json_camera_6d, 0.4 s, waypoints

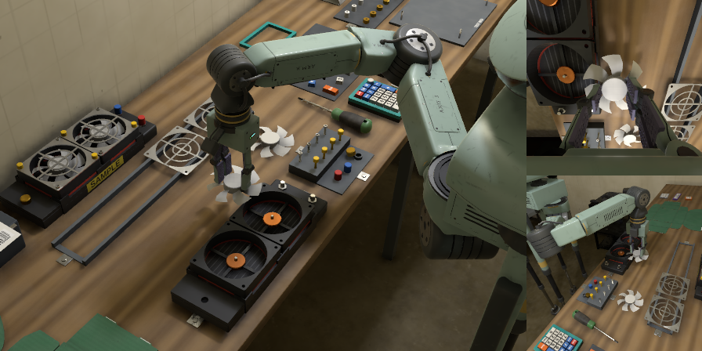R -56 0 1359, -1 72 69, -84 -38 39, 40. Base. Camera 1025, 1 -73 -68
{"arm": {"position": [-0.056, 0.000, 1.359], "rotation": [-0.544, 0.575, -0.611, -0.839, -0.381, 0.388], "gripper": 0.040}, "base": [0.000, 0.000, 0.000]}

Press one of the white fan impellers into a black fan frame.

{"arm": {"position": [-0.051, 0.080, 1.274], "rotation": [-0.544, 0.571, -0.615, -0.839, -0.379, 0.391], "gripper": 0.031}, "base": [0.000, 0.000, 0.000]}
